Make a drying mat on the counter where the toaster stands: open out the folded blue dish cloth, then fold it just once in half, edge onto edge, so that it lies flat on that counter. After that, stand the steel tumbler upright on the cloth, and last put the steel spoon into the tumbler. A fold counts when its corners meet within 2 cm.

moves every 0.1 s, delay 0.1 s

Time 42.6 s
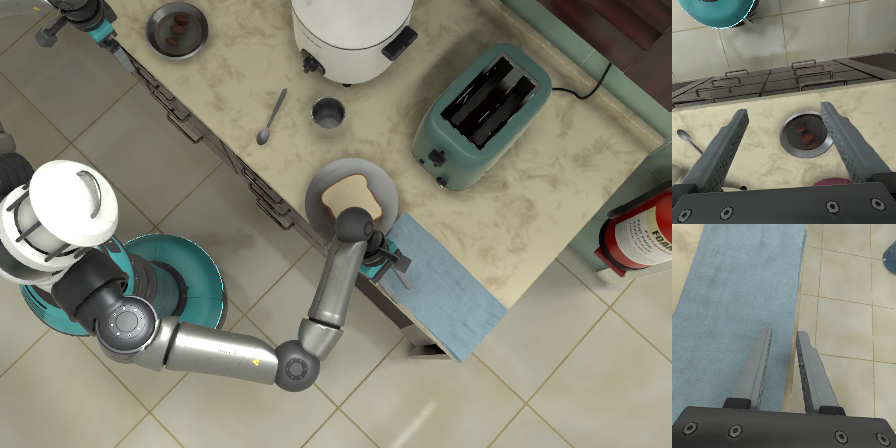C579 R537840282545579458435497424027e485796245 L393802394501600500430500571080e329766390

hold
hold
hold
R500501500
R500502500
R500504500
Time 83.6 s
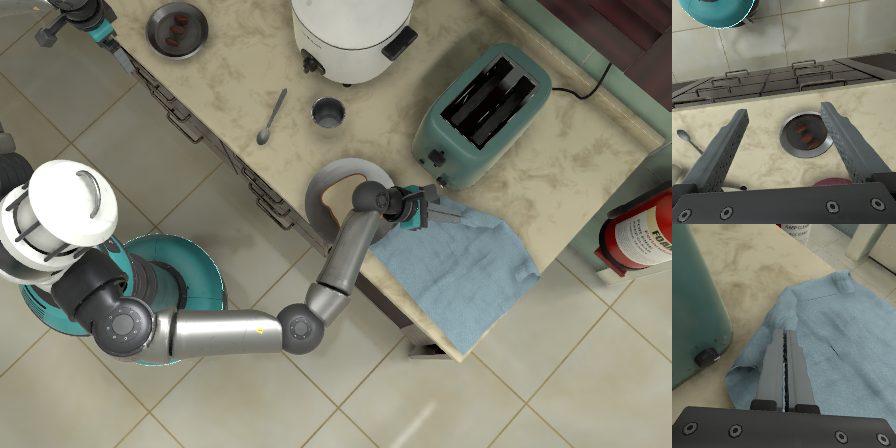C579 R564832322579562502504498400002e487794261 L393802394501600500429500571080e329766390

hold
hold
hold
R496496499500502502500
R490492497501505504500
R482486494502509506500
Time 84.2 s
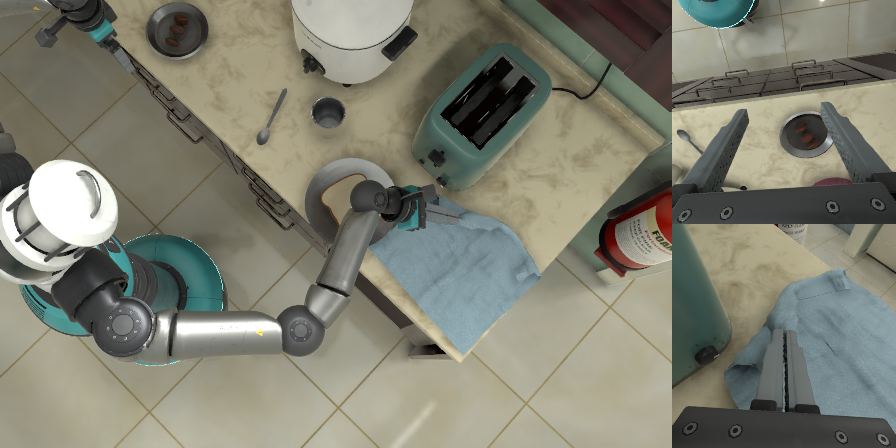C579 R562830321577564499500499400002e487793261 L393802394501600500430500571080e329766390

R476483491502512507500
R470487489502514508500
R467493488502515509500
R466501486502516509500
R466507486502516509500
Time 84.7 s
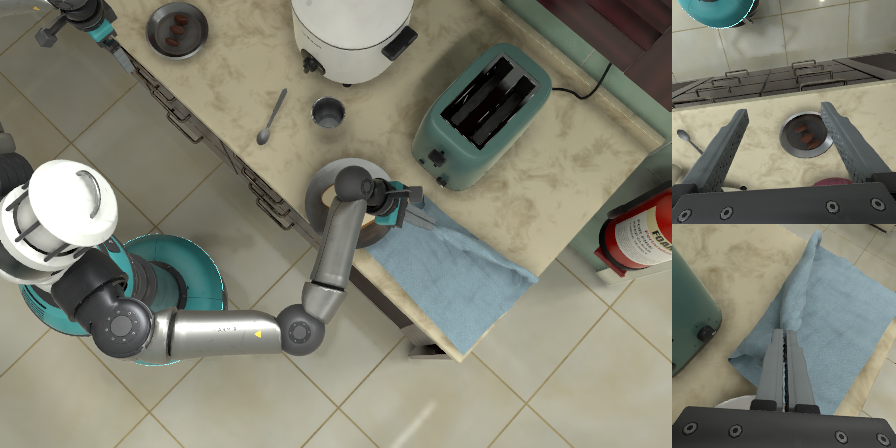C579 R546825315564575485476501403002e487790261 L393802394501600500429500571080e329766390

R468514486502515509500
R471518486502513508500
R474523486502512506500
R477526486502510505500
R482523488502507504500
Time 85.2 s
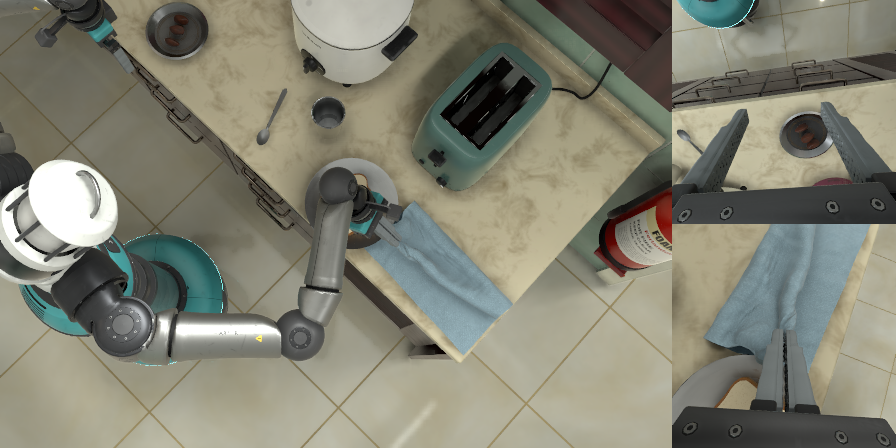C579 R531835308549583474454500411002e487794258 L393802394501600500430500571080e329766390

R488518492502505503500
R494510496
hold
hold
hold
R501504494501501503500
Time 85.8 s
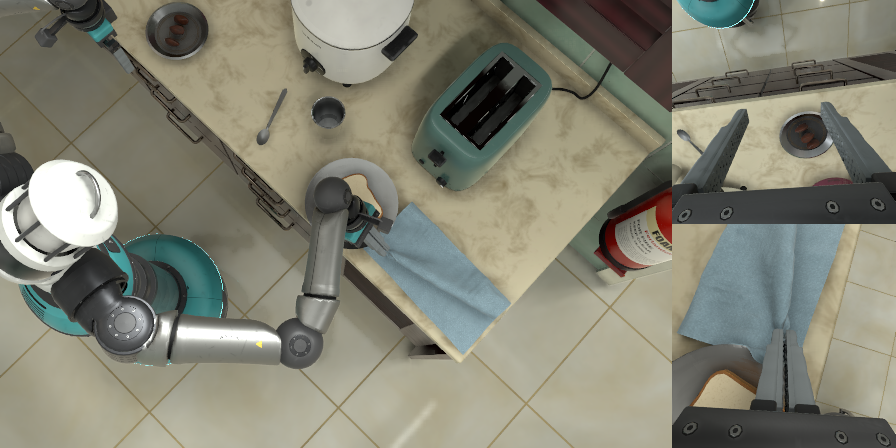C579 R528840305546585474450500413002e486796255 L393802394501600500430500571080e329766390

R500508490502502505500
R495508493503503506500
R489505501503503506520
R492502503e500498499
R497501501501500501500e500497498
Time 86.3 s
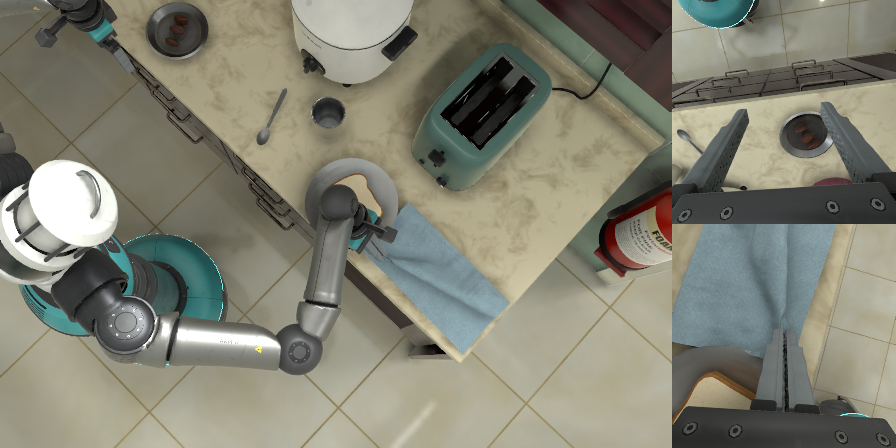C579 R526843303538589476447499415005e486797253 L393802394501600500429500571080e329766390

hold
R500499500
R501493499
R502485497500500500505
R509481493499500498500
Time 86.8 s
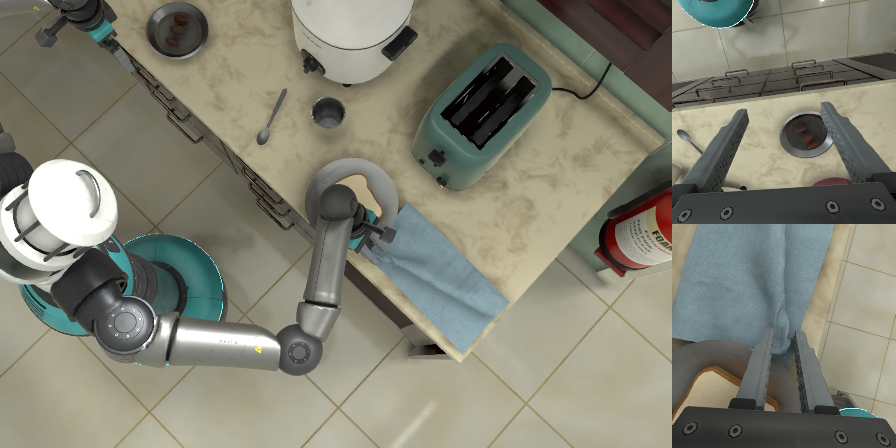C579 R525841303537590477447500415022e486795252 L393802394501600500429500571080e329766390

R519480489498499496500
R532484485496497494500
R543489482495495492500
R547494480494495491500
R548496479495495490500
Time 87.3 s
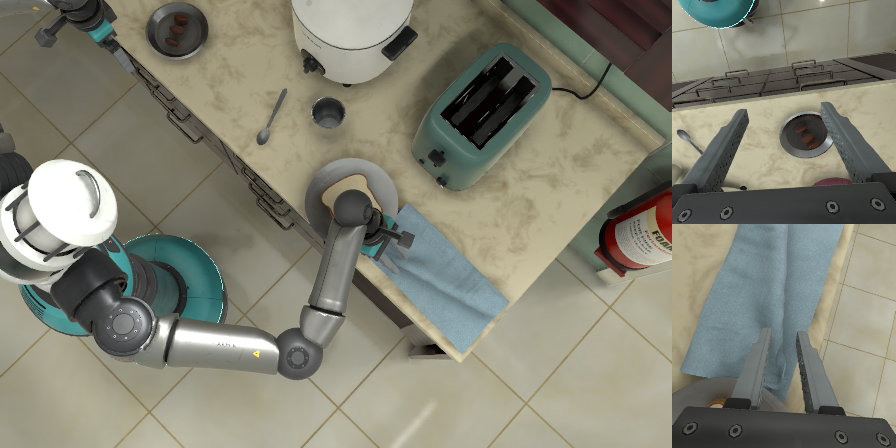C579 R538833297545585474451500413027e487792251 L393802394501600500429500571080e329766390

R547499478495495491500
R547501477496495492500
R547503478496495493500
R546503477496495493500
R543503479497495493500
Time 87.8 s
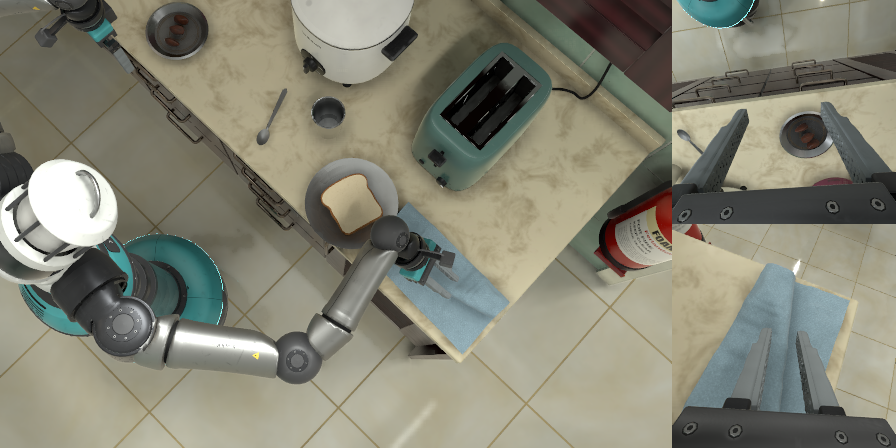C579 R566833284561574471459498409027e486792250 L393802394501600500430500571080e329766390

R539503481497496494500
R530503486498497495500
R520502492499498496500
R510501496499498498500
R503500499
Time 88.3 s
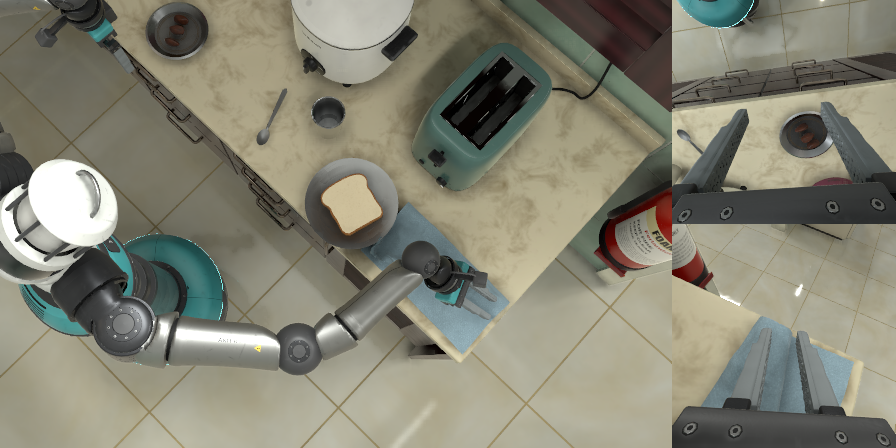C579 R583834276569567472463498407027e487793253 L393802394501600500429500571080e329766390

R500500500500500500500
hold
hold
R499507501
R498513501501500499500
R497516500
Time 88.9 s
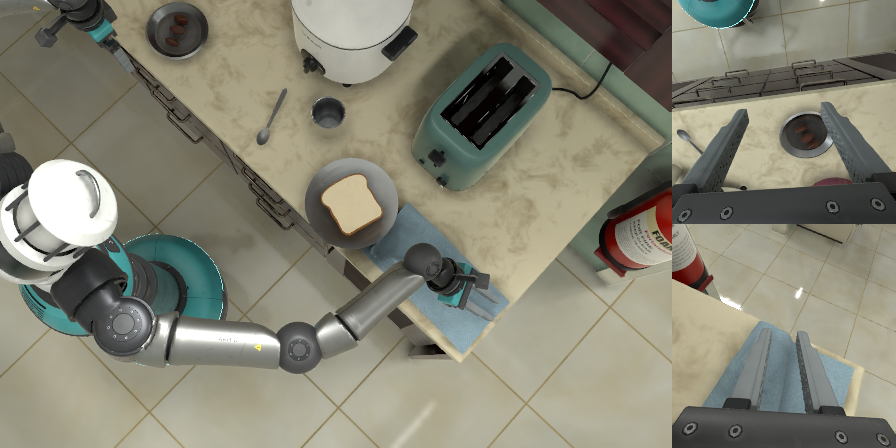C579 R583836276569567472464498407027e487794253 L393802394501600500429500571080e329766390

R497514499
R498509499
hold
hold
hold
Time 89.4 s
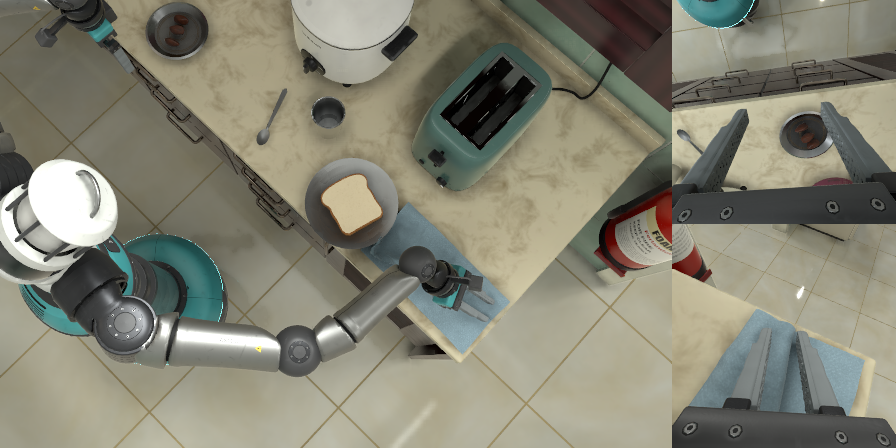C579 R582841276569567472464499407027e486796252 L393802394501600500430500571080e329766390

R500501500
R500503500
R500504500
R500505500
R500505500
R500505500
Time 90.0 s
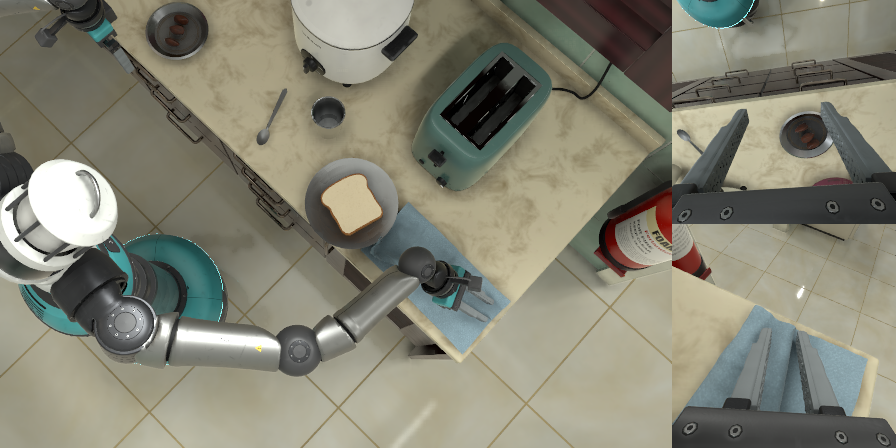C579 R582843276569567472464499407027e486797252 L393802394501600500430500571080e329766390

R500504500
R500505500
R500500500
hold
hold
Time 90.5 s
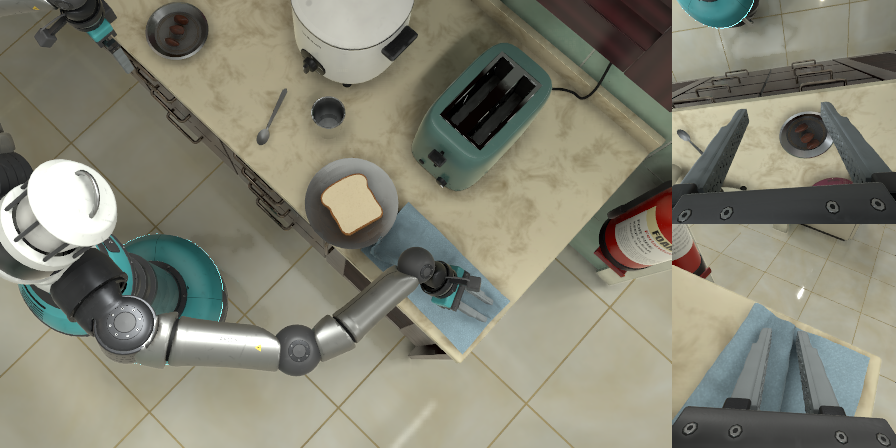C579 R582843276569566472464499407027e486797252 L393802394501600500430500571080e329766390

hold
hold
hold
R500500500501500500473
hold
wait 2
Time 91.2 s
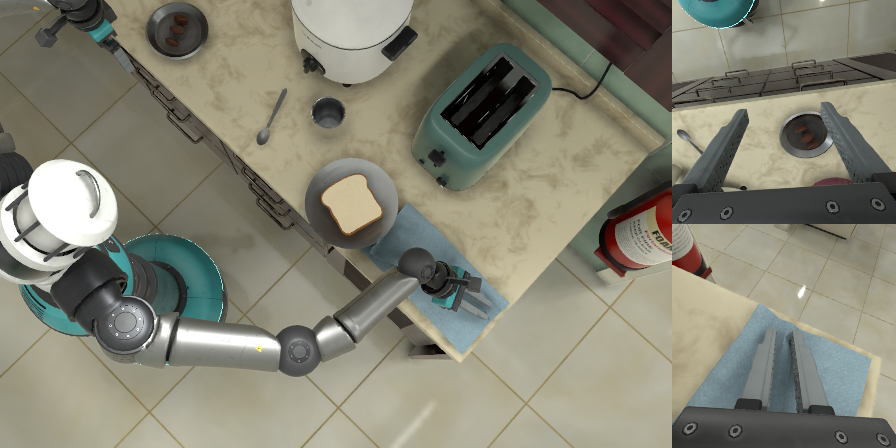C579 R582843276569567473464500407012e486797252 L393802394501600500429500571080e329766390

hold
hold
R500498500
R500492500
R498482501
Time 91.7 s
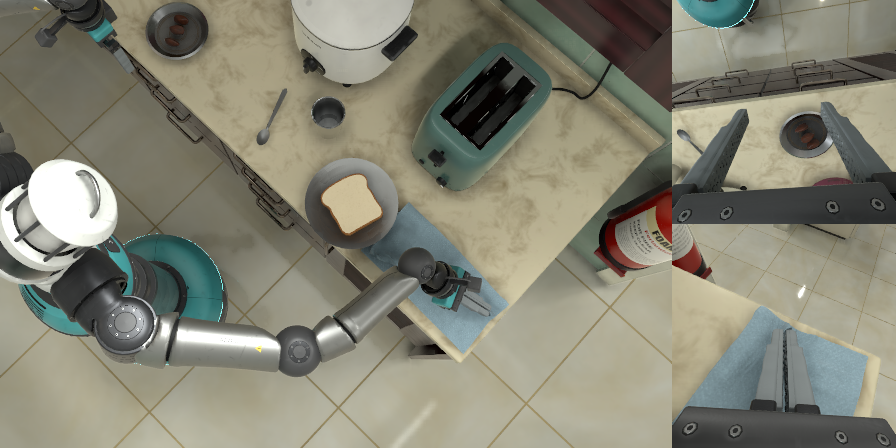C579 R582842276569567473464500407002e486796252 L393802394501600500430500571080e329766390

R496471503
R495464504
R493462505
R492464505
R493470505
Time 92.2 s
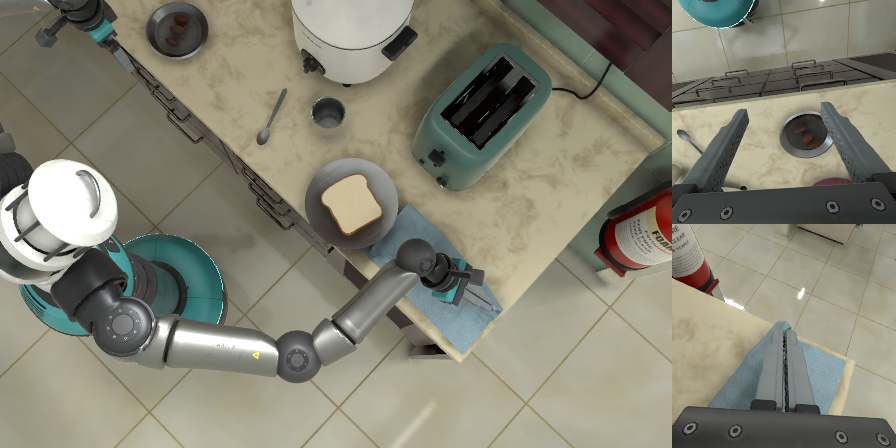C579 R578824278569567473464500407002e487790249 L393802394501600500429500571080e329766390

R495480504
R497491502
R499498501
hold
hold
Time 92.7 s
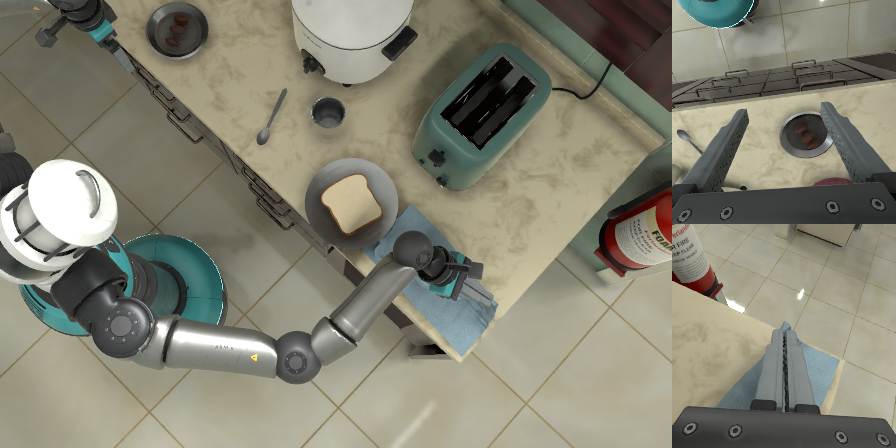C579 R577818279569567473464500407002e487788249 L393802394501600500430500571080e329766390

hold
hold
hold
hold
hold
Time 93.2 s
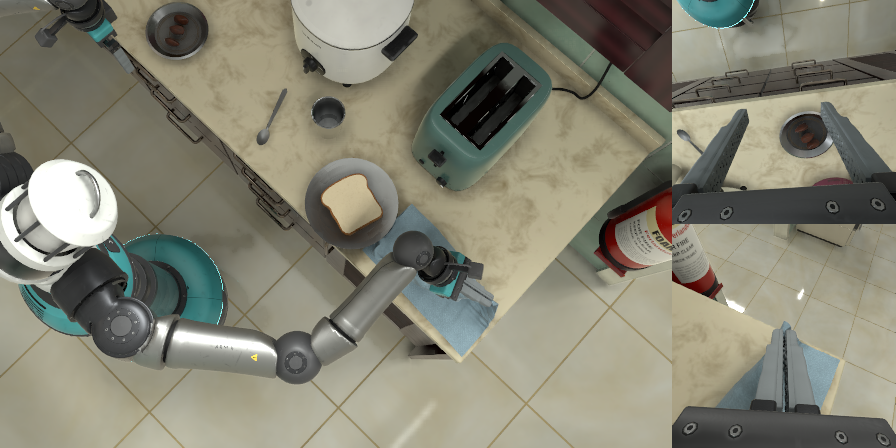C579 R577818279569567473464500407002e487788249 L393802394501600500430500571080e329766390

hold
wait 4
R505502504499498499500
R510506508499495497500
R516512514498492495500
R521517517498490493500
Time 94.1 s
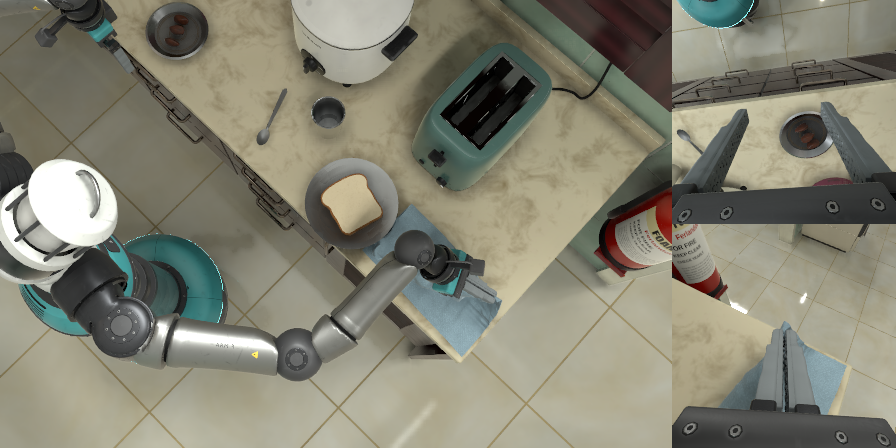C579 R581821282574563476470499405002e487790251 L393802394501600500429500571080e329766390

R524525519498488493500
R522532517499487493500
R516534512500490495500
R510531505500494498500
R505524501
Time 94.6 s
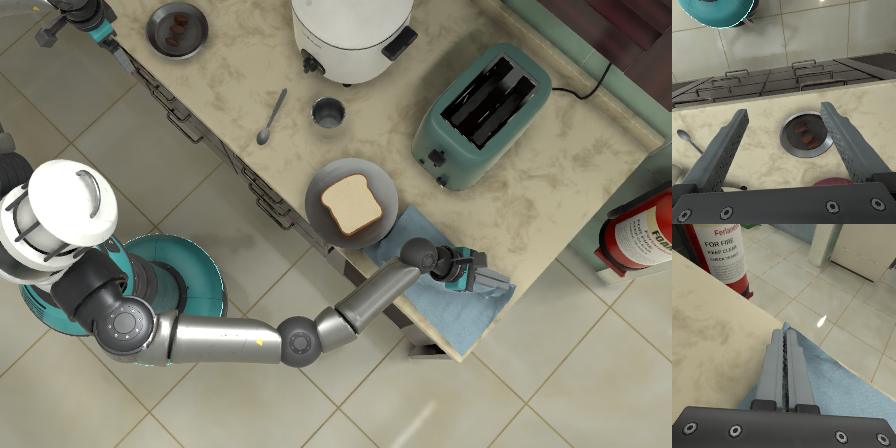C579 R591837289582556489487500401002e486797257 L393802394501600500430500571080e329766390

R502517498500499500524
R500509499
hold
R500501500
hold
